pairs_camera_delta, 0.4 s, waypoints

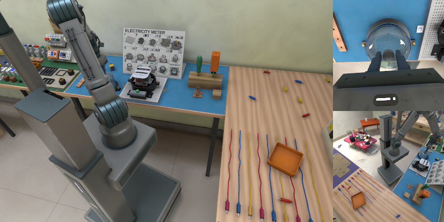R -383 -214 1237, 6 69 72, 98 10 -18, 36. Base. Camera 824, -6 -69 -72

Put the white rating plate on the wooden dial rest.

position x=+0 y=-7 z=-6 rotation rx=+0.0 ry=+0.1 rz=+0.0 grip=+14 | base forward=+0 left=+0 turn_left=+0.0
